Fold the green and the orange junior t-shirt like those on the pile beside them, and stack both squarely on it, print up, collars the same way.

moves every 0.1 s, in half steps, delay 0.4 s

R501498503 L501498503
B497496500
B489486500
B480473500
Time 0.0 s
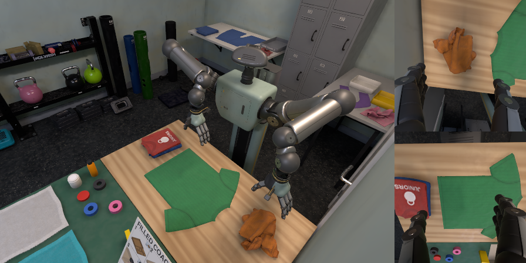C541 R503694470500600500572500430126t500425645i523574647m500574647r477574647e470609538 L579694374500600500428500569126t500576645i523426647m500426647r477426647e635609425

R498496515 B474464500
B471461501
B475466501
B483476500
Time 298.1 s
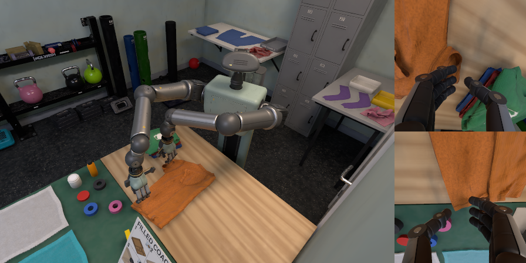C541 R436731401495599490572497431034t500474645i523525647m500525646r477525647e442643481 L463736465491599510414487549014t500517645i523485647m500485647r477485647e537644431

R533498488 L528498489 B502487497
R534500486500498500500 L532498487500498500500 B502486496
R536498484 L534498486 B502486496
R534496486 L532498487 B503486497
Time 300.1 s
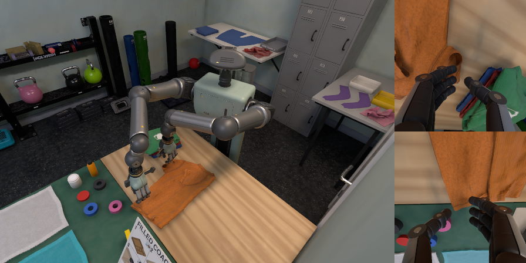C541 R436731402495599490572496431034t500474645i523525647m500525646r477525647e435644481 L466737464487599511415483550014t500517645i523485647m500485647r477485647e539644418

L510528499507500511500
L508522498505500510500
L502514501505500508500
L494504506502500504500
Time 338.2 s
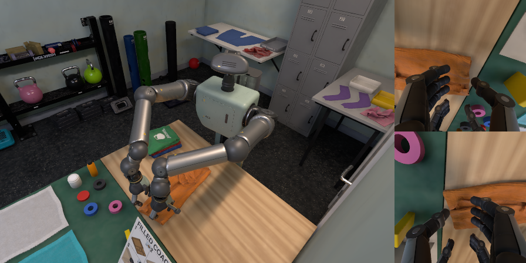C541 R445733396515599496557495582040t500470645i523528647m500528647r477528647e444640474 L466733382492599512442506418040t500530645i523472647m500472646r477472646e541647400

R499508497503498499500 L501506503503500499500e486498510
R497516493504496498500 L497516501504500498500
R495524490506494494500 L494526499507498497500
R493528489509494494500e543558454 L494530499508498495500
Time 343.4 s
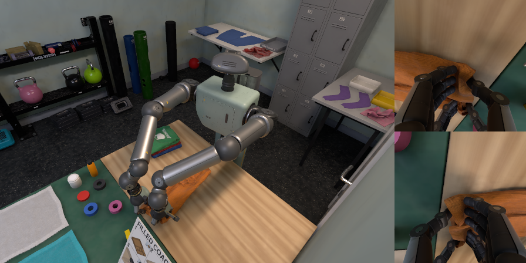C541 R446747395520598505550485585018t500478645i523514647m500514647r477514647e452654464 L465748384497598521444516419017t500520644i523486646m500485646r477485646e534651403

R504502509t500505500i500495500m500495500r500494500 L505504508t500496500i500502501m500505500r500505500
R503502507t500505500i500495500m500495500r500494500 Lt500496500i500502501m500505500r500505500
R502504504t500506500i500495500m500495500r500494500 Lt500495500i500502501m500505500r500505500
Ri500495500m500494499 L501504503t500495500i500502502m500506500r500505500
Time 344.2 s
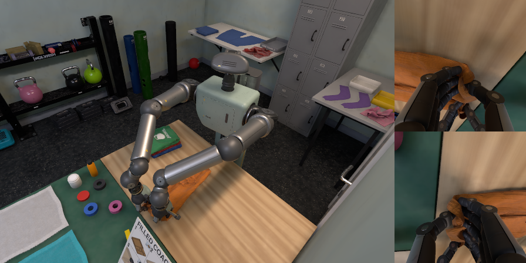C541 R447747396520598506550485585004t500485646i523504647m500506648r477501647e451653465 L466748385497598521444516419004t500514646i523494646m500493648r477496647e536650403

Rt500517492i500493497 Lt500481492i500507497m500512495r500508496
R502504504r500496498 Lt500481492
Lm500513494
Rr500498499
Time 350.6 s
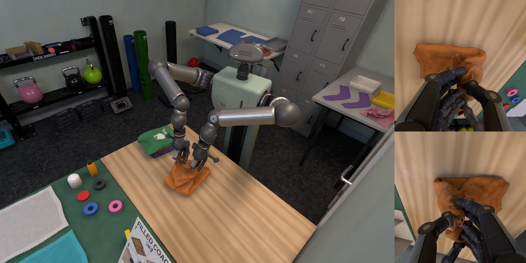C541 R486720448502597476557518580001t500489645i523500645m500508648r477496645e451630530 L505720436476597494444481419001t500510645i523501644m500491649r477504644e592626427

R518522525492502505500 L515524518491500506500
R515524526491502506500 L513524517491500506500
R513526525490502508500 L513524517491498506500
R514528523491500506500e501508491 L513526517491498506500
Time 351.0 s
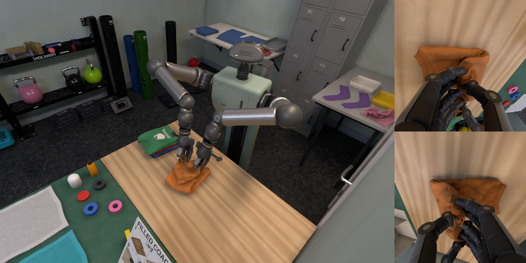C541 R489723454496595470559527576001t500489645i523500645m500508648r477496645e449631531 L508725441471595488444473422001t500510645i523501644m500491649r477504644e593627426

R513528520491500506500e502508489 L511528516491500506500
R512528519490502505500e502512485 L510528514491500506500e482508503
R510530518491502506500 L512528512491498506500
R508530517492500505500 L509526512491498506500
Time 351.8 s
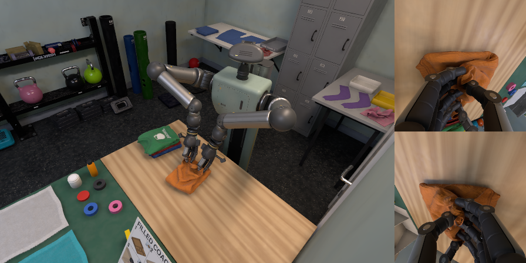C541 R494736462487589457557542570001t500489645i523500645m500508648r477496645e450636527 L512737447462589475448458426001t500510645i523501644m500491649r477504644e587631426

R501506506
R502500504
hold
hold
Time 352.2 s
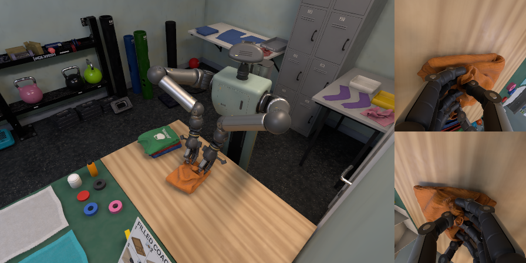C541 R495741463484587454556546569001t500489645i523500645m500508648r477496645e451639523 L513742448460587472449454427001t500510645i523501644m500491649r477504644e584634425

hold
hold
hold
R502498501503500499500t500506497i500502500m500493497r500503501 L502498501504500498500t500489494i500498500m500512495r500500499
R502498501505500496500t500497499i500511501m500503498r500513502 L502498501505500496500t500500497i500489502m500501497r500488501
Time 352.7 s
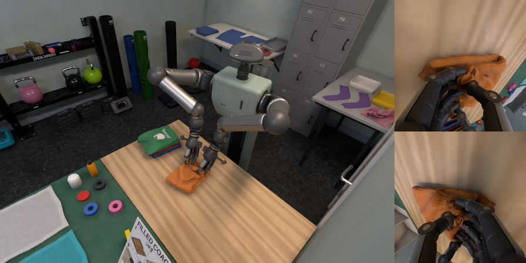C541 R495742464484587454556547568001t500489645i523500645m500508648r477496645e451639523 L513742448460587472449453428001t500510645i523501644m500491649r477504644e583634426

R502498501508500495500t500489500i500517501m500512499r500520502 L502498501508500495500t500511500i500482503m500489498r500477502
R501498503508500495500t500487500i500517501m500514499r500523501 L501498503508500495500t500515500i500481502m500487498r500481501
R502496501508498495500t500489501i500515501m500513500 L502496501506500494500t500515501i500485501m500487499r500483501
R502496501508498495500t500494500m500507500 L502496501506500494500t500508501m500493500
R502496504509500494500 L502496504509500494500
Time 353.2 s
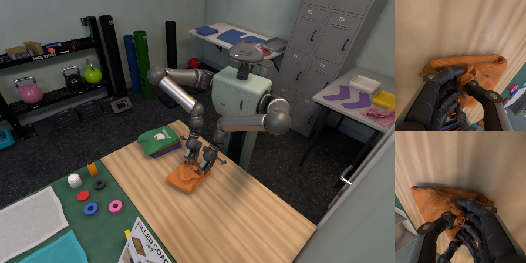C541 R496742464486589457557543570008t500486645i523508646m500511647r477506646e450639524 L513742449462589475448457426005t500512644i523492645m500489647r477494645e585635425

R504496505511500490500 L506498506512502491500
R506496509512498491500 L506496509512502491500
R508494510512498491500 L507494511512502491500
R510494511512498491500 L509494512512502491500
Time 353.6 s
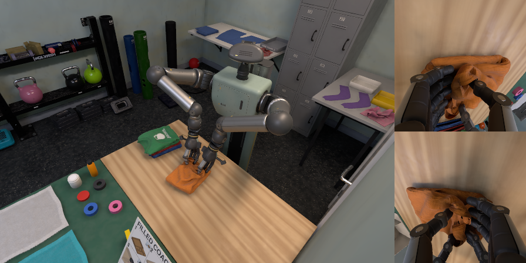C541 R496741464490592462559536573030t500476645i523522647m500523647r477522646e449639526 L514742449466592480446464424030t500525645i523478646m500477647r477477646e587635424

R509494512512500491500 L510494511511502490500
R512494515510500492500 L510494514510500492500
R513494517507498493500 L511494516509500494500
R515496518508498495500e501494503 L513496520508500495500e502494501
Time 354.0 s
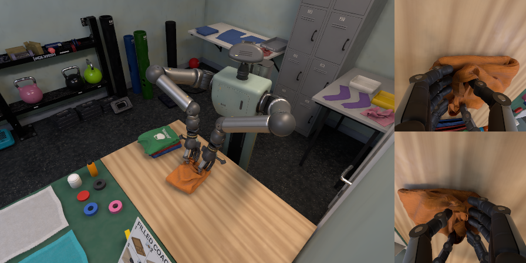C541 R497740466497596471560525576030t500476645i523523647m500523647r477523646e448639528 L515741451473596490443475421030t500525645i523477646m500477647r477477646e589635423

R515496518508500495500 L515496518506502494500
R512494515508500495500 L514494516506502494500
R509492512508500495500 L510490514508500495500
R501482510 L508480510
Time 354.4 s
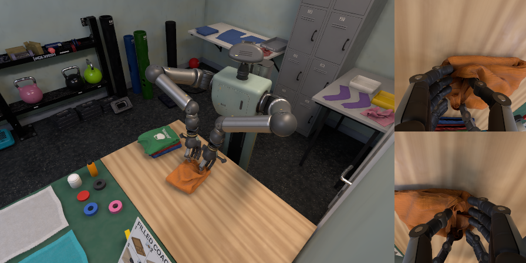C541 R500740470503597478560516578030t500476645i523523647m500523647r477523646e447638529 L518740454478597496442484420030t500525645i523477646m500477647r477477646e590634424

R498468508 L509470505501500498500
R498458508 L510458504
R497454505 L506452501
R494458499501500498500 L501458494503500499500
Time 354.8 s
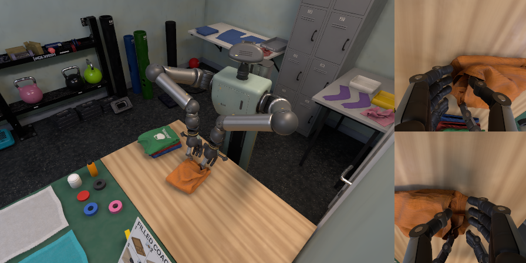C541 R501738472505598482561511579030t500476645i523523647m500523647r477523646e447637530 L520738457481598501441489420030t500525645i523477646m500477647r477477646e591633424

R490464489504498498500 L495466485504502498500
R479470477504498498500 L487468475504502498500
R471472468504500498500e504486505 L479470466504500498500
R461472460504500498500 L471472456504500498500
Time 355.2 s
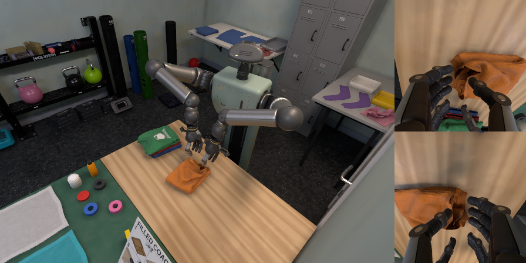C541 R500728473506598482561510579030t500476645i523523647m500523647r477523646e447633535 L521729457481598501441490420030t500525645i523477646m500477647r477477646e596628425

R455474451504500498500 L466476448502500497500e483492508
R450478441504500498500 L460478440502500497500e475492510
R448482440 L458480439
R467490463501500498500 L475488461501500498500
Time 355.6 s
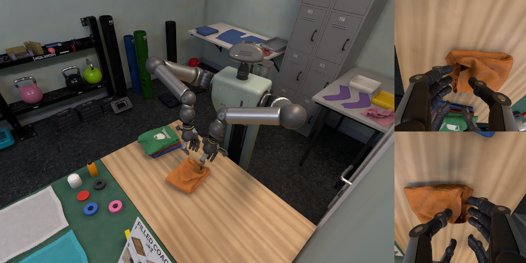C541 R494722466508599486560507579030t500476645i523523647m500523647r477523646e448630536 L516723449483598505440494420030t500525645i523477646m500477647r477477646e597627426

R492496490500500500500
hold
L502498504499500502500
R502498501
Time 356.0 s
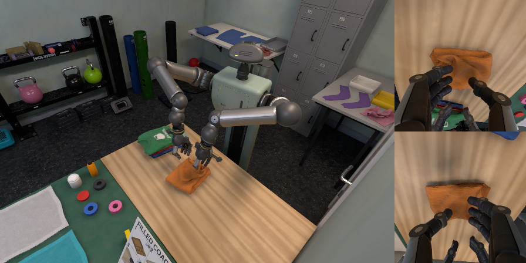C541 R484719455511599488560503580030t500476645i523523647m500523647r477523646e450630532 L509719437486599507440497420030t500525645i523477646m500477647r477477646e592625427

hold
R501500498 L500500500
L500500500
R502498501
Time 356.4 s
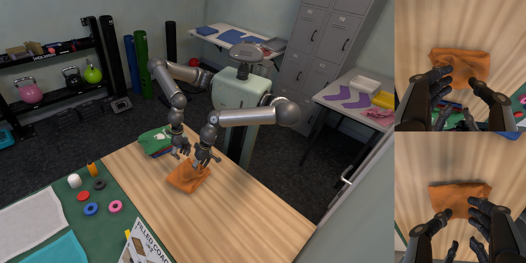C541 R484718455510599488560504580030t500476645i523523647m500523647r477523646e450630532 L509719438485599506440496420030t500525645i523477646m500477647r477477646e592626427

hold
hold
R493500489503500499500t500496500i500503500m500503500r500503500 L494502491503500499500t500503500i500496500m500497500r500497500
R485504474505500496500t500494500i500506500m500506500r500506500 L483504478505498496500t500506500i500494500m500494500r500494500
R475512461509502494500m500505500 L473512464507496493500
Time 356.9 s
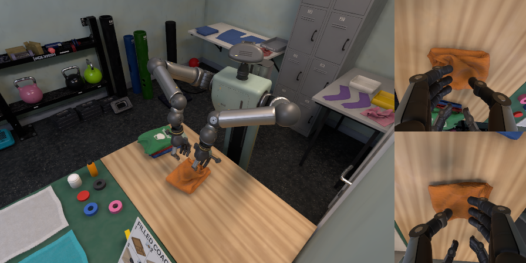C541 R484719455510599488560504580030t500476645i523523647m500523647r477523646e450630531 L508719437485599506440496420030t500525645i523477646m500477647r477477646e592626427

R467518451511502493500 L468518457511496490500
R467524451511502493500 L466524456511496490500r500499500
R471526456510502495500 L470526461510494492500i500499500
R473530460511502493500 L474530465510492492500
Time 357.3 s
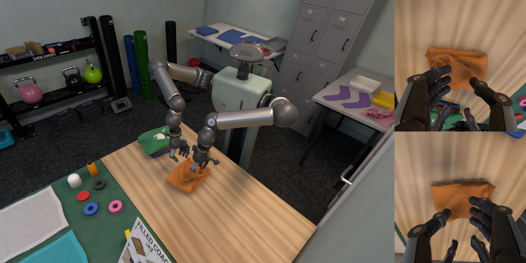C541 R481720450513599492561499579039t500471645i523527647m500528647r477527647e452631526 L505721433488599509441501419039t500529645i523473646m500473647r477472646e587628428

R475532464510504492500 L477532469510492495500
R480536471509504494500 L482536472509492494500
R483538478508502495500 L486536477508492495500
R488532485505502496500 L490528486507492497500
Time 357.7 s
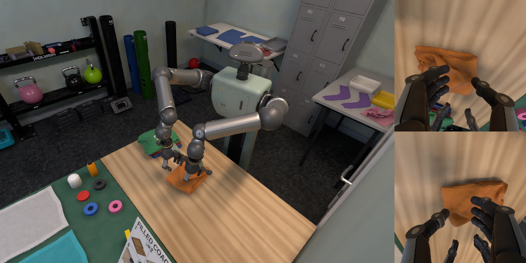C541 R474726439519598501562488578041t500470645i523529647m500529647r477529647e460637513 L498727424495598518446512417042t500531645i523471646m500471647r477471646e574634430

R494520491504502498500 L495520492504494498500
R498508499 L498510499
L501502503
hold
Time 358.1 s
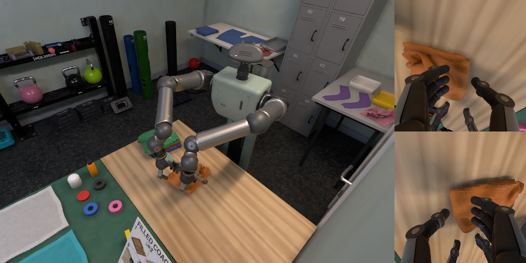C541 R470734434524597506563480575041t500470645i523529647m500529647r477529647e467644504 L494734419497597525451520415042t500531645i523471646m500471647r477471646e566642432

hold
hold
hold
R502500504 L503498502
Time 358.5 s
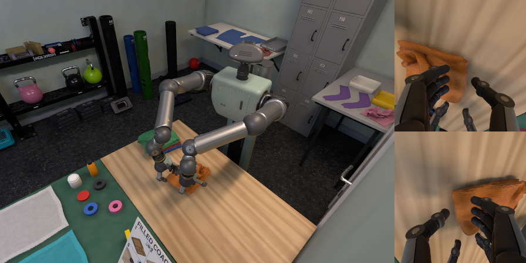C541 R470735433524597507563479575041t500470645i523529647m500529647r477529647e469646502 L494736418498597525452521415042t500531645i523471646m500471647r477471646e564643432

R503498507 L505496503
hold
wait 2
R502502504 L501502503
R503506502 L500506504
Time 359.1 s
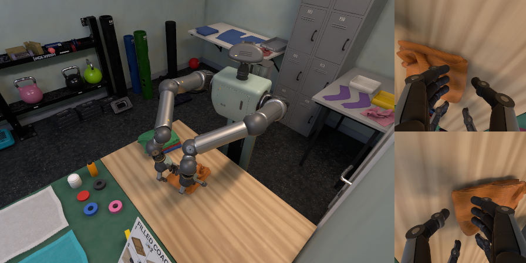C541 R470735434524597507563479575041t500470645i523529647m500529647r477529647e468646503 L494736418498597525452521415042t500531645i523471646m500471647r477471646e565643432

R505508503 L500508507
R504510505 L500508507
R504510505 L500510504
R505508503 L500510504
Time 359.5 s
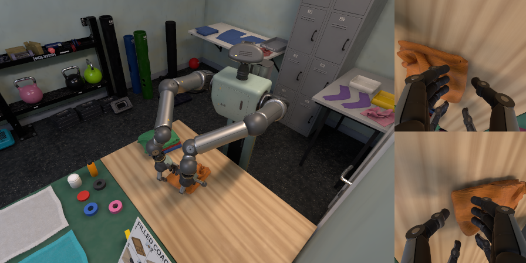C541 R470736434524597507563479575041t500470645i523529647m500529647r477529647e468646503 L494736419498597525452521415042t500531645i523471646m500471647r477471646e565643432

R505508503 L500508504
R504508505 L500508507
R504508505 L500510507
R504510505 L501510506
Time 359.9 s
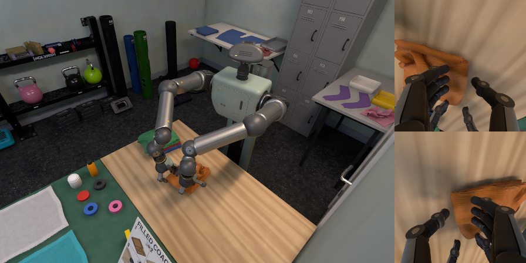C541 R471738434524597507563479575041t500470645i523529647m500529647r477529647e467647503 L493739419498597525452521415042t500531645i523471646m500471647r477471646e564645432

R504510505 L500508504
R504510505 L500508504
R503510502 L502510504
R503510502 L503510502
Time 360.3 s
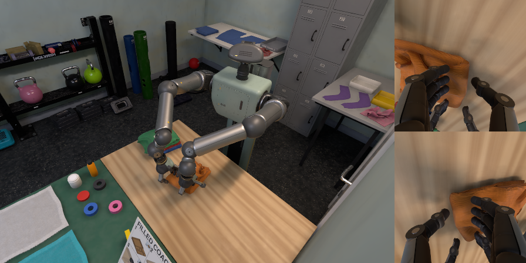C541 R471741434524597507563479575041t500470645i523529647m500529647r477529647e467648503 L493741420498597525452521415042t500531645i523471646m500471647r477471646e564646432

R502508504 L502510501
R502508504 L501510503
R501510503 L502510504
R501510503 L503510502
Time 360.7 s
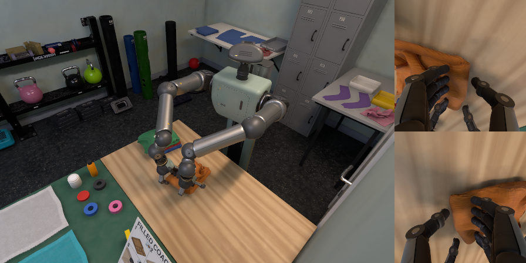C541 R472743434524597507563479575041t500470645i523529647m500529647r477529647e466650503 L493743421498597525452521415042t500531645i523471646m500471647r477471646e563648431

R502510504 L502510501
R503510502 L502508501
R501510503 L502508501
R502498504 L502498501
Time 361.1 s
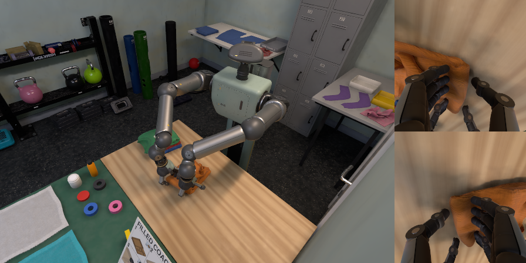C541 R472745434524597507563479575041t500470645i523529647m500529647r477529647e466651502 L493746421498597525452521415042t500531645i523471646m500471647r477471646e563649431

Rt500498501
hold
R501498503t500499500i500500499
hold
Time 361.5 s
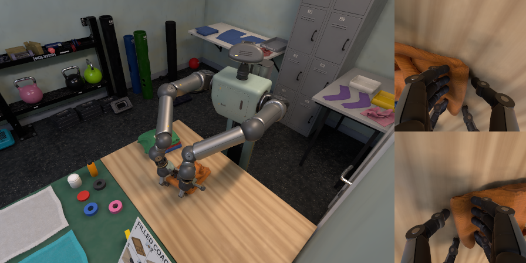C541 R472746435524597507563479575041t500470645i523529647m500529647r477529647e466652502 L493747421498597525452521415042t500530645i523471646m500471647r477471646e563650431

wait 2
R502500501i500500501 L502500504
R503504502 L502502504
L501504503i500501500
R502504504 L501506503
hold
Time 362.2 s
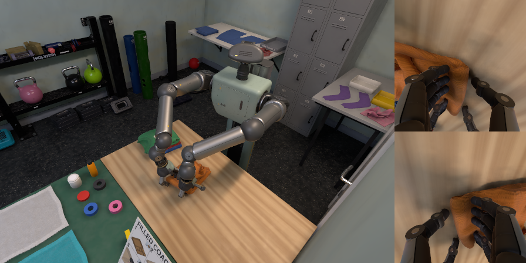C541 R472746434524597507563479575042t500469645i523529646m500529647r477529647e466652502 L493747421498597525452521415042t500531645i523471646m500471647r477471646e563650431

R503506502 L502504504t500501500
hold
Rt500499501i500500499
hold
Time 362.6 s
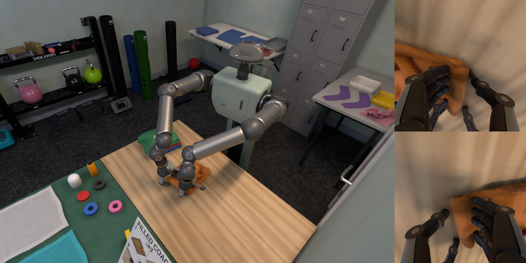C541 R472747434524597506563480575041t500470644i523529647m500529647r477529647e466652502 L493747421497597524452520414041t500530645i523471646m500471647r477471646e563650431

hold
R504504505t500502501i500497500m500496500r500497500 Lt500498500i500503500m500503500r500503500
R506504506t500504500i500496500m500494499r500495500 L503504507t500496500i500505500m500505500r500505500
R508504510t500505500 L505504510m500505500
R508504510501500498500t500505500i500496500m500495500r500495500 L507502511t500496500i500505500m500505500r500505500
R508502510t500504500i500496500m500496500r500495500 L505502510t500496500i500505500m500505500r500505500
R508502510t500504500i500496500m500496500r500495500 L504502509t500496500i500505500m500505500r500505500
R506502509t500504500i500496500m500495500r500495500 L505502510t500496500i500504500m500505500r500505500
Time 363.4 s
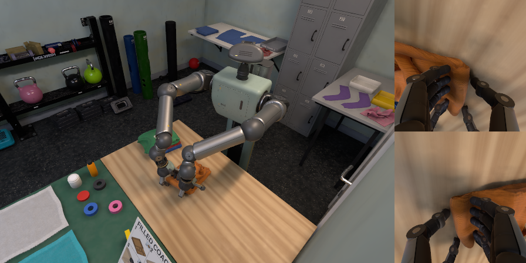C541 R472747435523597506563480575034t500473645i523526646m500524646r477525647e465652503 L493747421497597524452520414035t500528645i523474646m500475647r477475646e563650431

R506500509t500504500i500497501m500496500r500495500 L506502509t500496500i500504500m500505500r500505500
R506502509t500504500i500497501m500496500r500495500 L505502508t500496500i500504500m500505500r500505500
R507502507t500504500i500497501m500496500r500495500 L505502508t500496500i500504500m500505500r500504500
R507502507t500504500i500496500m500496500r500495500 L506502509t500496500m500505500r500505500
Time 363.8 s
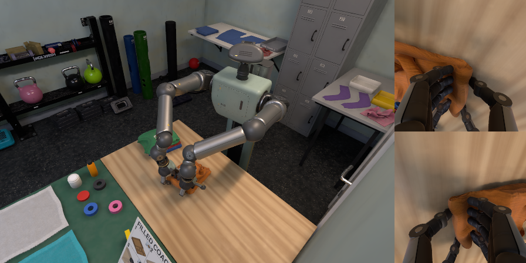C541 R473747436524597507563479575025t500477645i523521646m500519646r477520646e464652504 L494748423498597525452521415025t500524644i523480646m500481647r477480646e564650430

R507502507t500504500i500496500m500496500r500495500 L505502510t500496500i500503501m500505500r500505500
R507502507t500504500m500496500r500495500 L504502509t500496500i500503501m500505500r500505500
R506502509t500505500i500497501m500496500r500495500 L504504509t500495500i500503501m500505500r500505500
Rt500505500m500496500r500495500 L505504508t500495500i500503501m500506500r500505500
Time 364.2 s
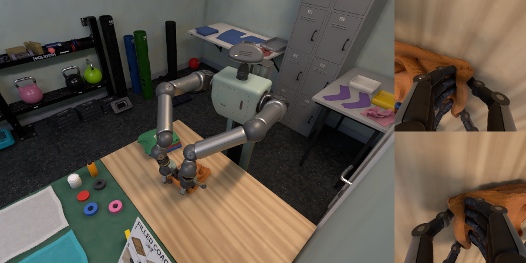C541 R474747437524597507563479575016t500481645i523516646m500514646r477514647e463651505 L495748424498597525452521415017t500520645i523485646m500486647r477486646e565649430

R504504505t500505500i500497501m500496500r500495500 Lt500494500i500503501m500506500r500505500
Rt500501500i500497501m500495501r500494500 L502504504t500499500i500504501m500506500r500505500
R502504504t500501499i500496500m500495500r500494499 L502504504t500500499i500504500m500507499r500506500
Ri500496500m500494499r500493499 Li500505500m500508499r500506500
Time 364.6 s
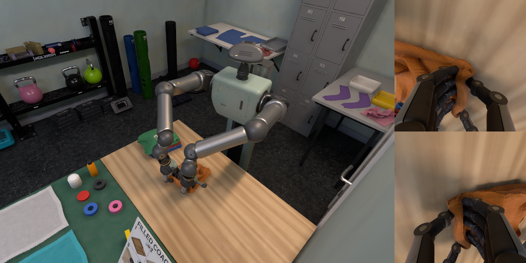C541 R475747438524597507563479575010t500483645i523511646m500511646r477509647e462651505 L495747425498597525452521415011t500518645i523489646m500490647r477491647e566649429

Ri500495500m500493499 Li500505500m500505499r500506499
Rm500493499 L502504501i500505500m500503499
R500504500t500503499i500499500m500493499 Li500506499
Rt500509497i500497499m500495498r500496498 Lt500496499i500502499m500505498
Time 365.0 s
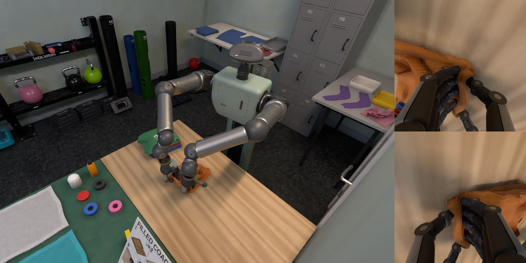C541 R475746438524597507563479575009t500481646i523509646m500508647r477505647e462651506 L495747425498597525452521415009t500520646i523492647m500494648r477496648e566649429

Rt500515494i500494497m500492496r500492496 Lt500489496i500505497m500508496r500506497
Rt500521491i500490496m500489494r500489495 Lt500483494i500508496m500511495r500509496
Lt500481492i500510495m500512494r500510495
Rr500491496 Lm500512495
Li500508497
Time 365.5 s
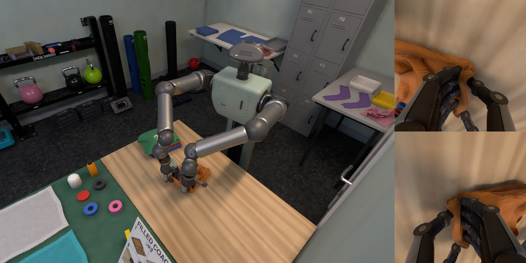C541 R475746438524597507563479575007t500481646i523508647m500506648r477502647e463651505 L495747425498597525452521415008t500520646i523494647m500495648r477498647e566649429

hold
hold
hold
hold
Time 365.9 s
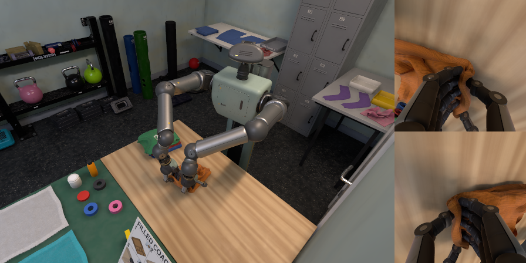C541 R476746438524597507563479575005t500484645i523505646m500507647r477501646e463651505 L495747425498597525452521415005t500518645i523497646m500495647r477500646e566649429

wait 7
R502496504497498501500 L503494502497502501500
R503484507493494503500 L504482505495504504500
R504470509491490506500 L505466508491508506500
R506456509490488508500 L506452509490510505500
R506450509490490508500 L505446508490510505500
R503450507490492505500 L504448505489508507500
R502452504490496505500 L503450502491504506500
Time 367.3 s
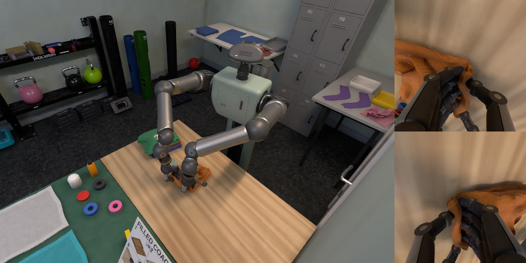C541 R476744439522597505561482577005t500484645i523504645m500507648r477500646e460648508 L496745426497597523450518415005t500517645i523499645m500495648r477501646e569646428

R502452501491500506500 L502448501492500505500
R502450501494502506500 L500448500492500505500
R502448501492502505500 L500450500492500505500
R499448502492502505500 L500450500492500505500
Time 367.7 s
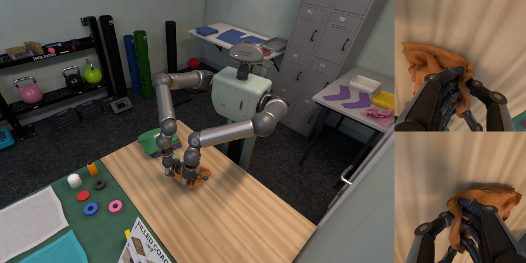C541 R476734440517599499556491583005t500484645i523503645m500507648r477500646e458640514 L496734426493599515444508418005t500517645i523499645m500495648r477501646e574637429

R499448502492500505500 L500448500491500506500
R500450500492500505500 L501448498491500506500
R500450500494502506500 L501450498494500506500
R499450497494502506500 L499452497494500506500e508472514
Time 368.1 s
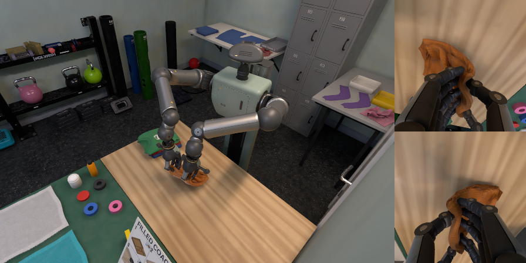C541 R476723439513599493557499582005t500484645i523503645m500507648r477500646e457634518 L496723426490599509443502418005t500517645i523499645m500495648r477501646e577631430

R498450496491502506500 L498450496492500505500e507472516
R495452497491502506500 L496450495492502505500e503476514
R494452494492502505500 L493452493492502505500
R493452489493502503500 L493454489492500505500
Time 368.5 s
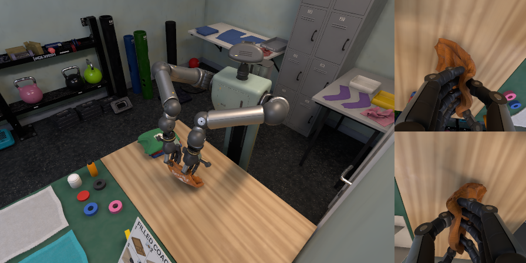C541 R476712439509599488558505582005t500484645i523503645m500507648r477499646e458628522 L495712425485599504443495418005t500517645i523499645m500495648r477501646e581625432

R491454488494502506500e518476502 L492452486494500506500
R490452486494502506500 L491452485494500506500
R490452486492500505500 L489452484492500505500
R488454485492500505500 L487454483492500505500
